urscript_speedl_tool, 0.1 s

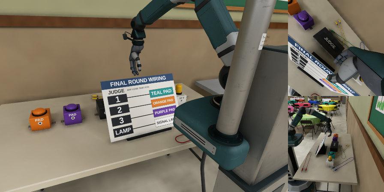R -25 287 951, 26 80 -54, -35 60 72, 45, tips 15 17 124, 21 77 125, 4 77 125. Base. Camera 583, 2 41 91, 100 -4 0

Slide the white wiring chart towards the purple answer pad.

speedl(in_tool([0.002, 0.021, 0.131, 0.00, 0.00, 0.00]), a=5)
rq_move(136)
set_thumb([0.000, 0.000, 0.000])
set_index([0.000, 0.000, 0.000])
set_middle([0.000, 0.000, 0.000])
set_base([0.000, 0.000, 0.00])
